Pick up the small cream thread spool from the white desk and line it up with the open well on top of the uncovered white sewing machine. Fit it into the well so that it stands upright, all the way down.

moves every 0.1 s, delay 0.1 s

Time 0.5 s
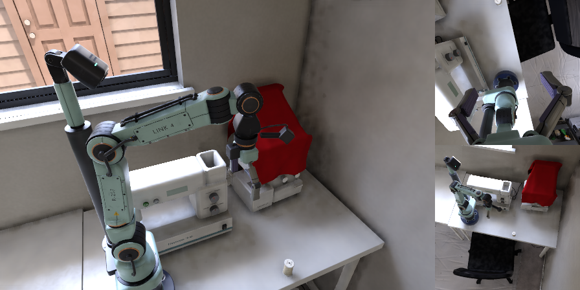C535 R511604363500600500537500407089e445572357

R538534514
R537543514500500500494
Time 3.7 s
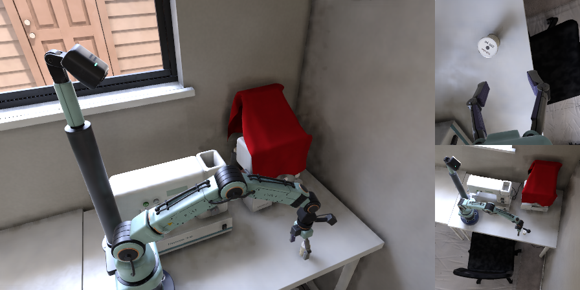C535 R560694387500600500538500408059e503610370

R519521518
R511521510
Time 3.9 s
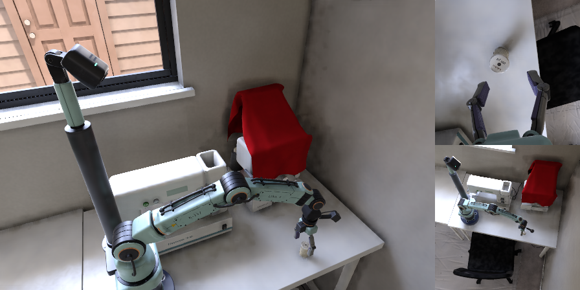C535 R565697391500600500539500408059e506617373

R506518505
R502513502
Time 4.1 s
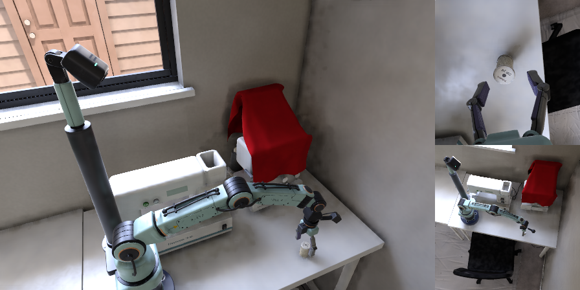C535 R567701393500600500539500408059e507623375

R501509501
hold
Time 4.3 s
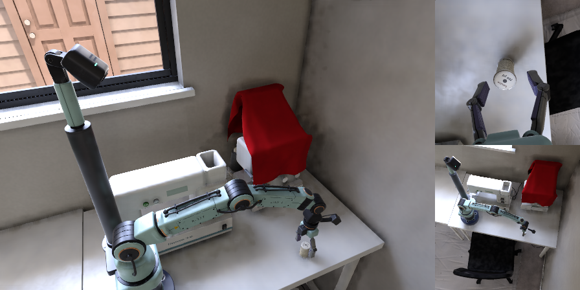C535 R567703393500600500539500408059e508625375

hold
hold
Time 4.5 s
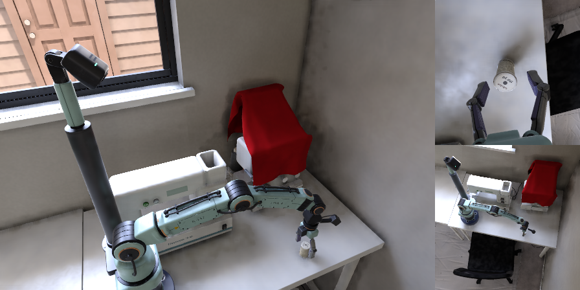C535 R567704393500600500539500408059e508626375

R500500500500500500460
hold
hold
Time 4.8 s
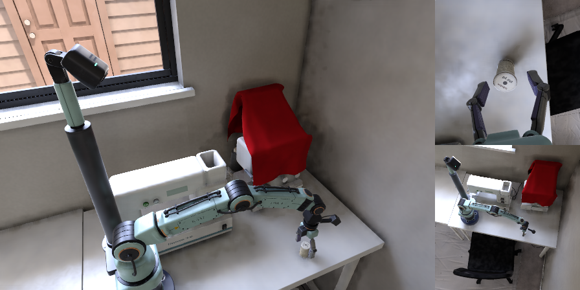C535 R567704393500600500539500408058e508626375

hold
hold
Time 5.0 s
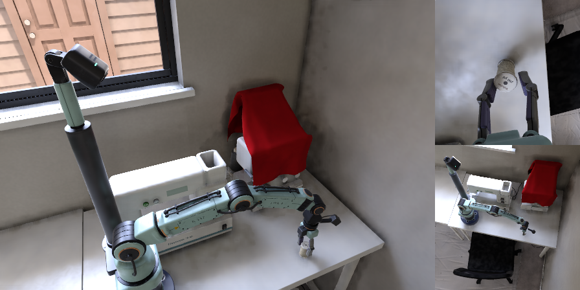C535 R567704393501600500539500408030e508626375

hold
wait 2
R498491500
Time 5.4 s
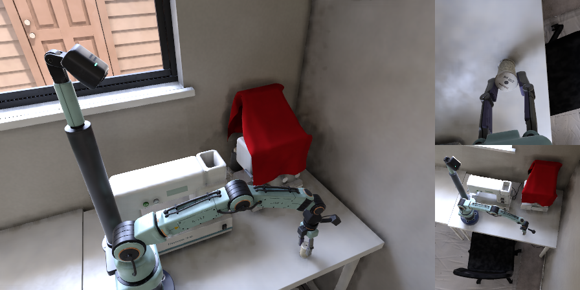C535 R567704393501600500539500408030e508626375

R496480500
R493463501
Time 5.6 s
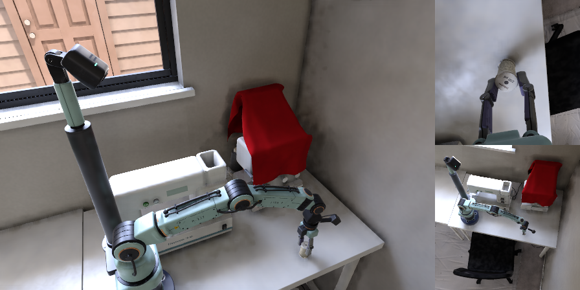C535 R567702393500600500539500408030e508625375

R488453501
R482444503
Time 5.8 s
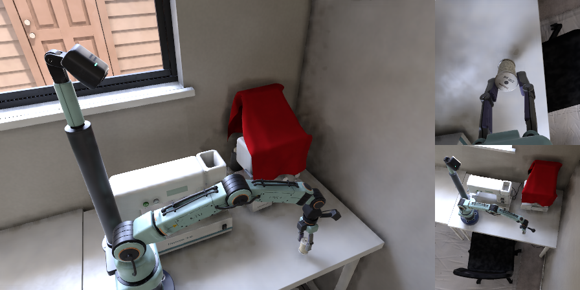C535 R566696393501600501539500408030e506621375

R477440504
R473439506
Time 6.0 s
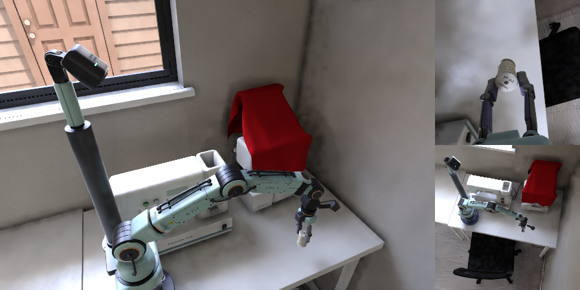C535 R562686394501600501539500408030e503613374

R470440507
R467442509
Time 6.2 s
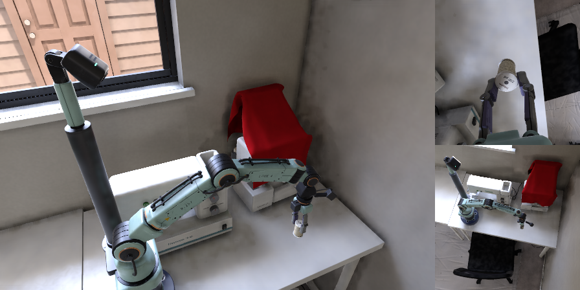C535 R557675395501600501539500408030e498604373

R466443511
R463445513
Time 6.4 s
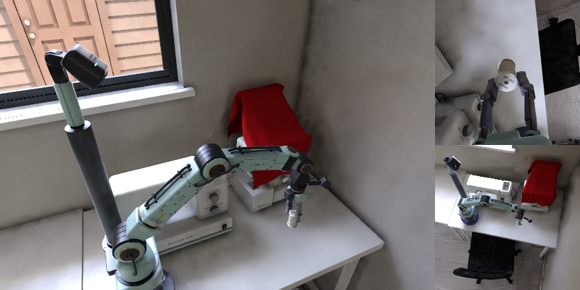C535 R552664397501600501539500408030e492596373

R461447516
R459450518499501501500
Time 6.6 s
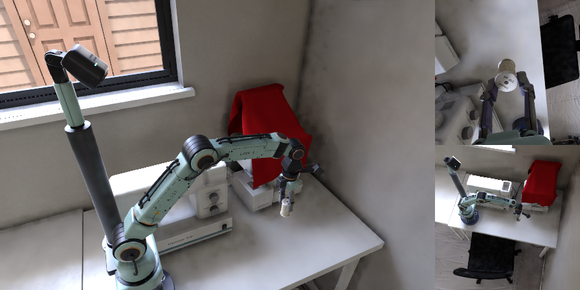C535 R543652400501600501539500408030e482587372

R457453521
R455456524
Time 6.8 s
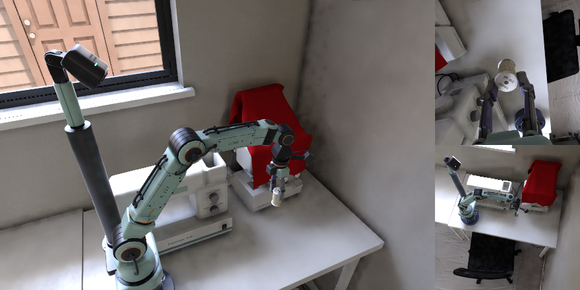C535 R538645402501600500538500408030e479585372

R453460527
R451465530
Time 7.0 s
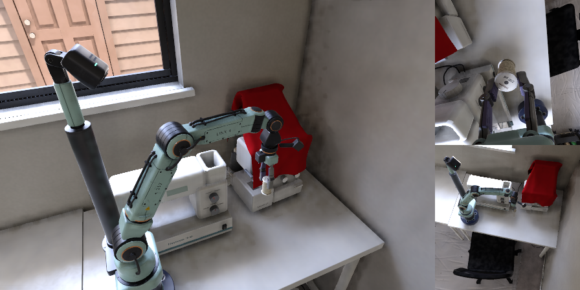C535 R529638407501600500538499407030e473581373

R450470533
R449476536
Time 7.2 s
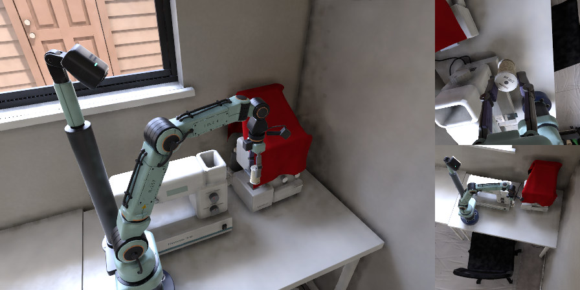C535 R521631412501600500538499408030e467579373

R448482539
R448488541
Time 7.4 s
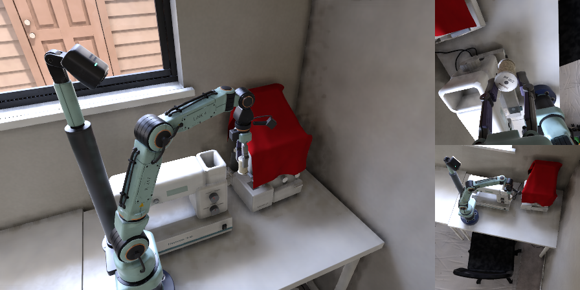C535 R509626420500600499538499408030e460577375

R450494542
R455499539
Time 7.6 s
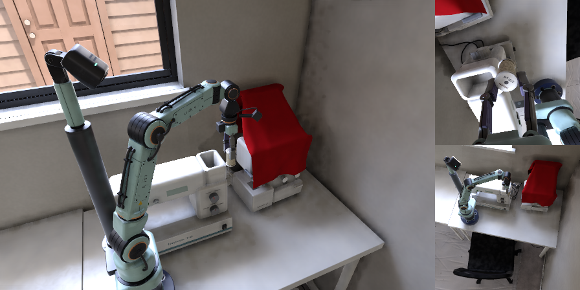C535 R502625426500600499538499408030e458577376

R462502535
R472503526501500500500
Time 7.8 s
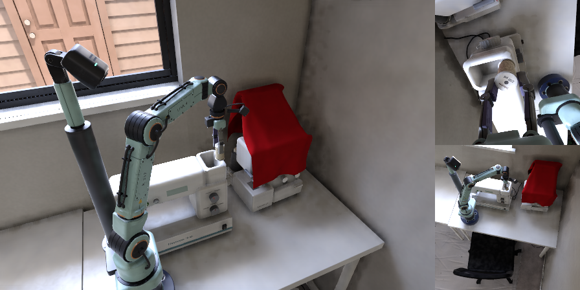C535 R494625433500600499538499408030e456577379

R481503519
R490502510
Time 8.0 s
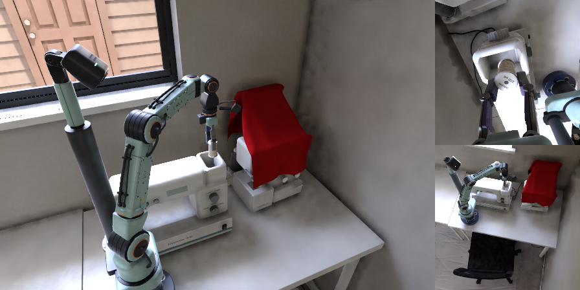C535 R489626438500600500538500407030e455577381

hold
hold
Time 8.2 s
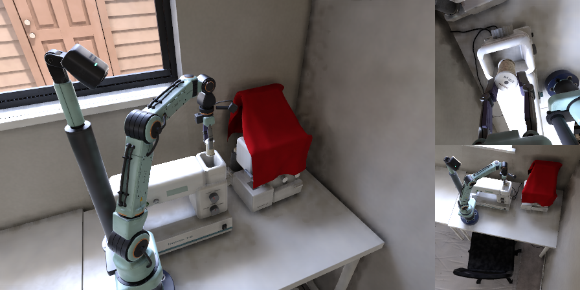C535 R487626439500600500538500407030e455578382

hold
R501510500
R501520500
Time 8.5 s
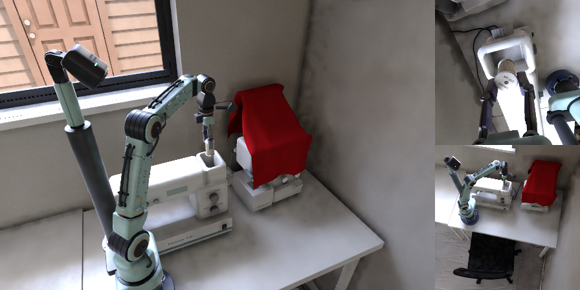C535 R487626439500600500538500407030e455578382

R501532499500501500500
R500536499
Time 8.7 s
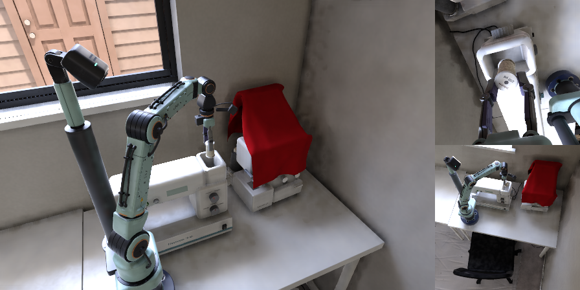C535 R488630439500600500538500407030e457578381

R500535500500501500500
R500531500
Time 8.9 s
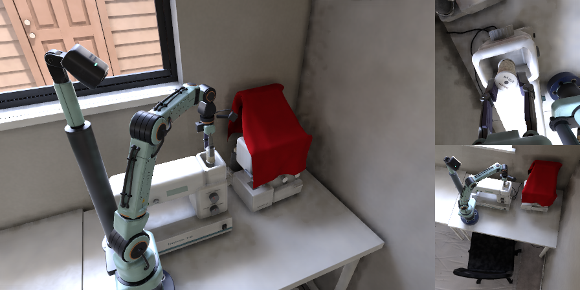C535 R488635439500600500537500407030e458578380

R500523500
R500516500
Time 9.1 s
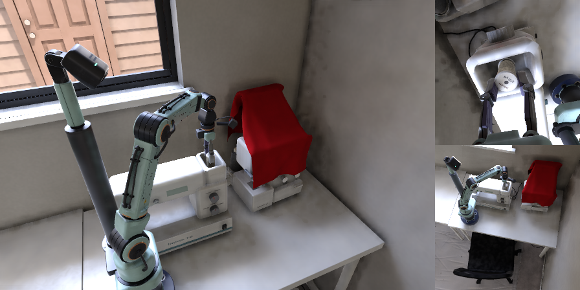C535 R488641439500600500537500407030e460578380

R500509500
R500506500
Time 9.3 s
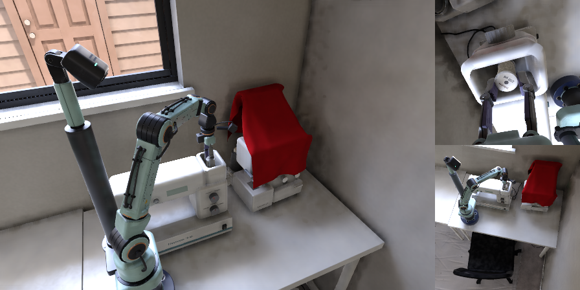C535 R488645439500600500537500407030e461579380

hold
hold
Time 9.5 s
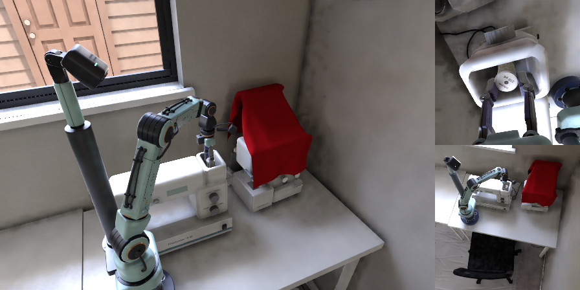C535 R488646439500600500537500407030e462579380

hold
R500500500
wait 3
R500500500500500500514
hold
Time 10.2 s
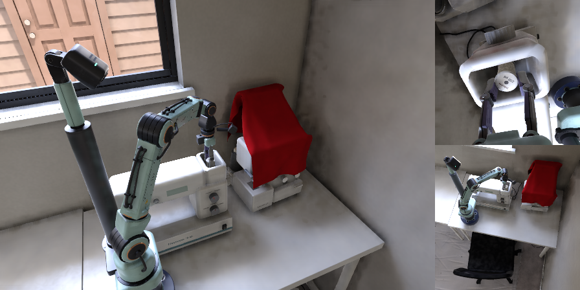C535 R488646439500600500537500407030e462579380

hold
hold
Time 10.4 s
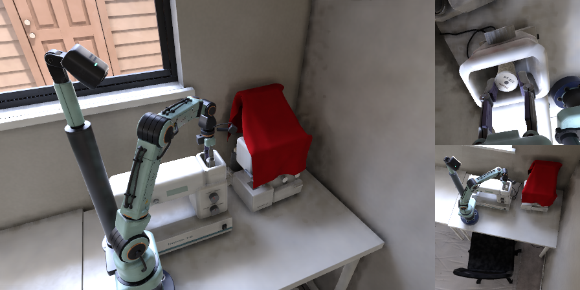C535 R488646439500600500537500407035e461579380

hold
hold
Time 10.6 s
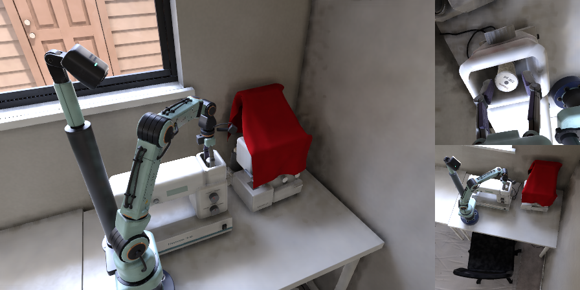C535 R488646439500600500537500407044e461579380

R500497500
R500490500
R500480500
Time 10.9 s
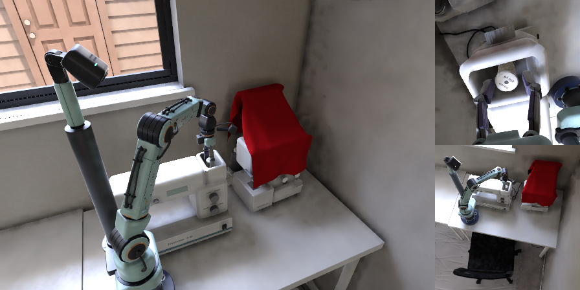C535 R488645439500600500537500407044e461579380

R500468500
R500459500
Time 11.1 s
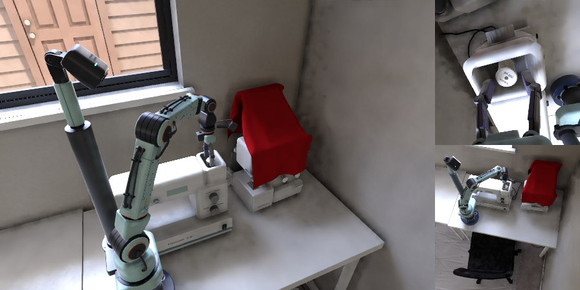C535 R488641439500600500537500407044e461578380

R500454500
R500455500500500500525
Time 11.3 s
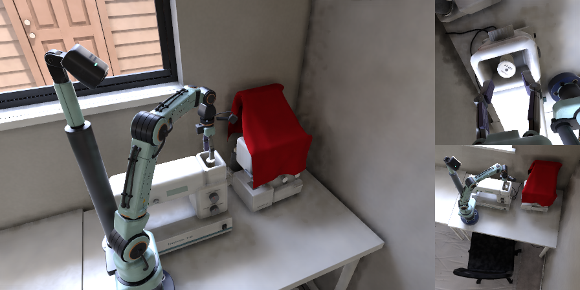C535 R488633439500600500537500407044e458578380

R500462500
R500472500
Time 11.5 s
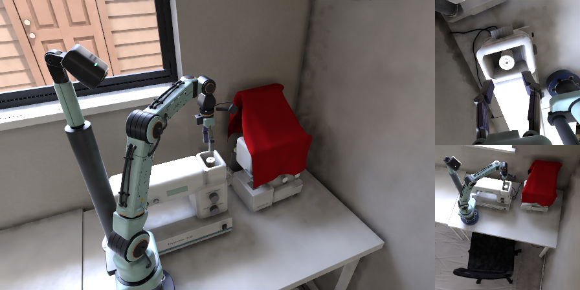C535 R488625439500600500537500407045e455578382

R500485500
hold
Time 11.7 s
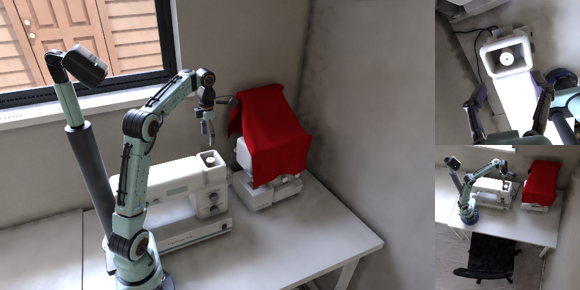C535 R488621439500600500537500407069e453578383

hold
hold
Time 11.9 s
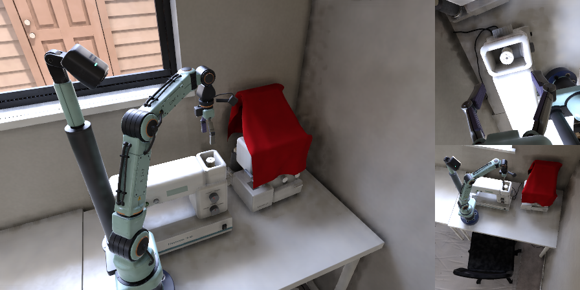C535 R488620439500600500537500407069e452578384

hold
hold
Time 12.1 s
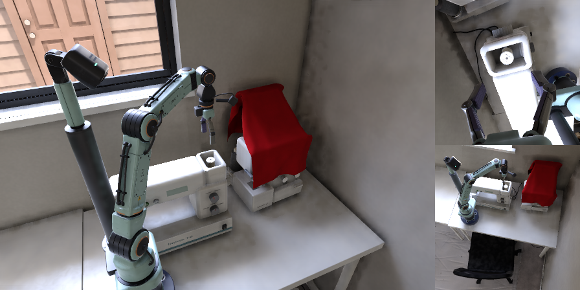C535 R488620439500600500537500407069e452578384

hold
hold
